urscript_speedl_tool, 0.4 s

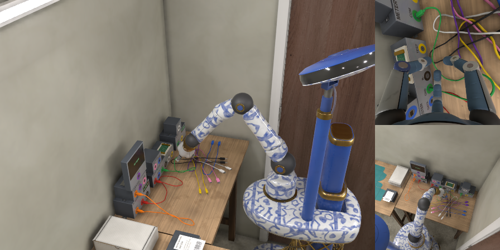R -85 1274 1692, -25 78 57, 31 63 -72, 28, tips 0 -22 147, 19 11 147, -19 11 146. Base. Camera 2189, -2 54 84, 100 4 0

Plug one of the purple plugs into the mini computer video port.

speedl(in_tool([0.181, -0.152, 0.111, -0.35, 0.36, 0.51]), a=5)
rq_move(204)
set_thumb([0.000, 0.000, 0.000])
set_index([0.000, 0.000, 0.000])
set_middle([0.000, 0.000, 0.000])
set_base([0.000, 0.000, 0.000])
